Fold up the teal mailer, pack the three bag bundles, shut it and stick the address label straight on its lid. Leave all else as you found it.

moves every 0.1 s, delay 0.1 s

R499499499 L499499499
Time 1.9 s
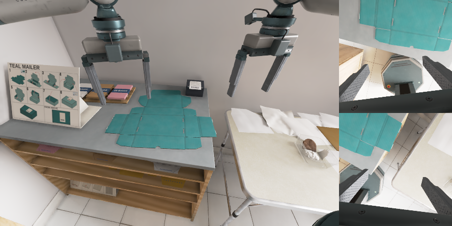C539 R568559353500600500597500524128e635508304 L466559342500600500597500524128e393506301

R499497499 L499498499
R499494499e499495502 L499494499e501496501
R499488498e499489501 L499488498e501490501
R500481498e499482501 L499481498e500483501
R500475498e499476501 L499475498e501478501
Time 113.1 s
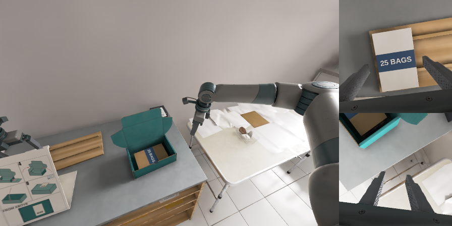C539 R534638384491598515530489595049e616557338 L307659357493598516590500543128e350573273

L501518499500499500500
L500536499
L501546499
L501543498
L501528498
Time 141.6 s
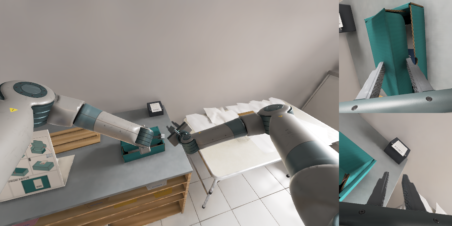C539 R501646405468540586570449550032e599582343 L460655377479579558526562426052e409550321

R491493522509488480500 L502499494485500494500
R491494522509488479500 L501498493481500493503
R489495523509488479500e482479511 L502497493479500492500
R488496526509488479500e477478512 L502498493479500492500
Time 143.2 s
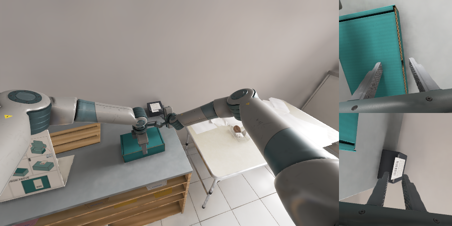C539 R483652443459541582483409537032e571572353 L463662372495599514533515407065e405555319

L499464499500492499500e497478498
L498467499499485498497e500480499
L495477500499479498500e501490500
L491484502499475498500
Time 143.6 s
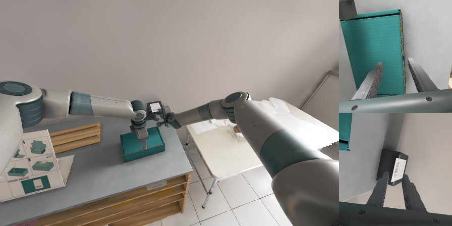C539 R482654446459540582482409536032e566575353 L463653372495599513541514410061e404548319

R500500500 L484490505499474498500
L478493507499474497497
L474495508499474497500
L472497508499474497500
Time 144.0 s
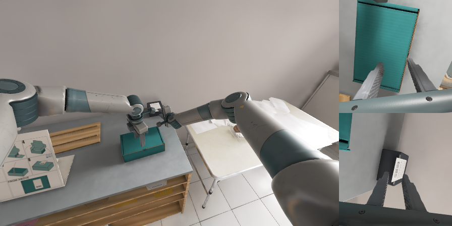C539 R482654446459540582482409536032e566576353 L458649374494599510565511425058e402547318

L472498508499474498500e492503497
L473498508499474498497
L474498508499474498500
L474498508499473498500
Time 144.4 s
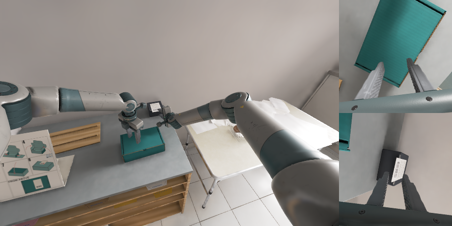C539 R482655446460540582482409536032e566576353 L449649377495600507584509446055e398547316

L474498508499473498500
L474499508499474497497
L474499508499474497500
L474499508499474497500e495505498
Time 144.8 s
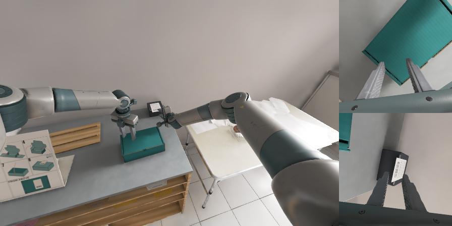C539 R482655446459540582482409536032e566576353 L441649380496600505596506472052e395549315

L475498508499474498500
L475498508499474498496
L475498508499474498500
L474498508499474498500
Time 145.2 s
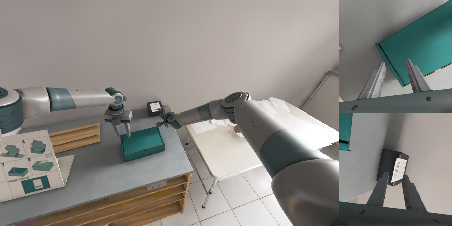C539 R482654446459540582482409536032e566576353 L433648383497600502600503500048e393549314

L474498508499474498500
L475498507499475498500
L482499505500482498500
L490499502500489499500
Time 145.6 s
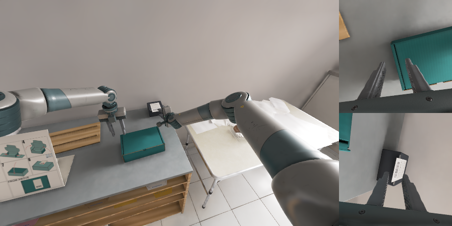C539 R482654446459540582482409536032e567576353 L426648385499600500596501527048e391551313

hold
hold
hold
hold
hold
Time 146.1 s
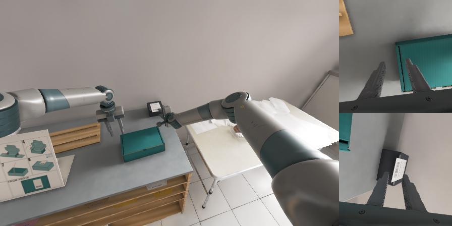C539 R482654446459540582482409536032e566576353 L424648386500600500594500533048e390551312

R493509514500500500496
R486519529
R481520537e448534493
R482514536
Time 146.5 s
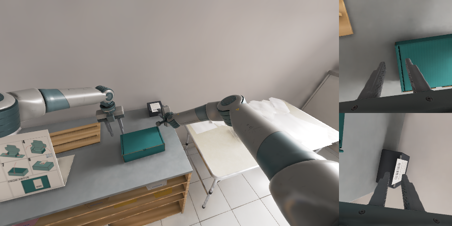C539 R479658452459540582482409536028e563579352 L424648386500600500594500533048e390551313

R488505524
R494500512500500500484
R499496503
R500494499500500500488
